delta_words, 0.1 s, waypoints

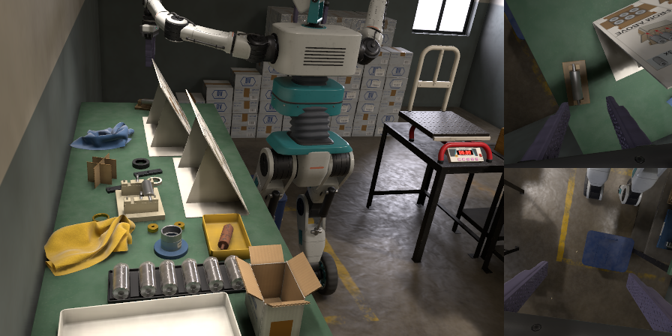R 300 372 2351, 0 100 0, -96 0 -28, 128. L -404 548 2152, 0 100 -7, -2 -7 -100, 60. Base. Camera 769, 4 43 90, 100 -9 0

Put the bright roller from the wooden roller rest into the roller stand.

R right 0 L right 1 down 84 away 16 tipnear 1 cw 1 B501500500
